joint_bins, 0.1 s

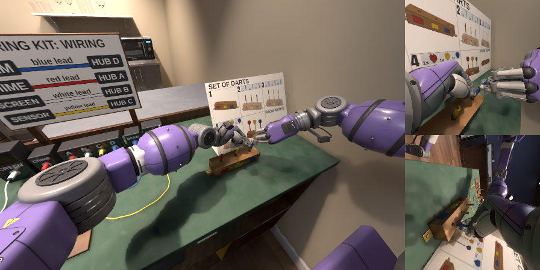R joints 143 99 -122 102 143 -59 -135, 439 -370 107, 70 23 -68, -24 97 7, 0, tips 15 38 124, 17 53 125, 7 45 63, -10 42 57. L joints 102 -11 -93 62 94 -22 48, 454 -359 77, -46 -67 -58, -83 56 0, 0, tips 12 -44 124, 17 -51 125, 6 -44 67, -10 -41 60. Torso joints 416. Base. Head -24 38. Camera 170 -34 430, 72 -32 -62, -41 -91 0

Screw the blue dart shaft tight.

125 132 131 136 120 139 141 0 128 128 128 128 128 128 128 128 128 128 128 128 128 128 128 128 128 128 128 0 128 128 128 128 128 128 128 128 128 128 128 128 128 128 128 128 128 128
